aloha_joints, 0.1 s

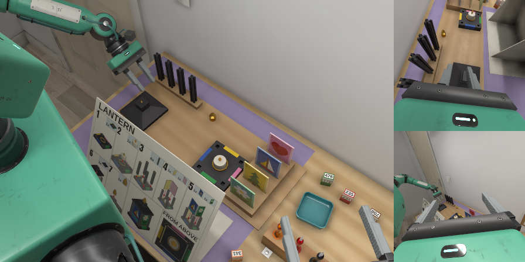R joints -3 44 43 133 -59 71 -30, 393 -328 473, 47 88 -7, 88 -47 1, 110. L joints 39 87 -73 114 -51 38 -85, 419 354 117, 17 -71 -69, -97 -23 -1, 35. Torso joints 695. Camera 145 -396 1035, 28 47 -84, 82 -57 -5
[0.683, 1.525, -1.277, 1.990, -0.886, 0.665, -1.489, 0.32, -0.060, 0.764, 0.750, 2.323, -1.021, 1.247, -0.521, 1.00, 0.695]

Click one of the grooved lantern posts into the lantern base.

[0.670, 1.542, -1.257, 1.856, -0.757, 0.773, -1.651, 0.32, -0.060, 0.765, 0.749, 2.323, -1.022, 1.246, -0.521, 1.00, 0.695]
